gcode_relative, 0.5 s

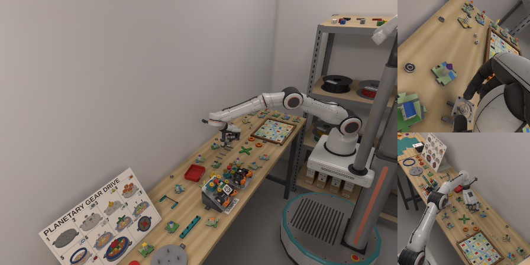R 660 271 36, 0 0 -100, -9 -100 0, 19, tips 24 38 155, 24 93 157, 9 63 89, -14 60 80, -31 59 72. Base. Camera -60 1421 1004, 54 -65 -54, -80 -60 -8

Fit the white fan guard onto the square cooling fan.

G91 G1 X-48.8 Y51.4 Z29.4 A-0.1 B-0.5 C23.8 S3.9
M100 (middle) 0.0 1.1 -0.4
M100 (ring) -0.1 1.4 -0.9
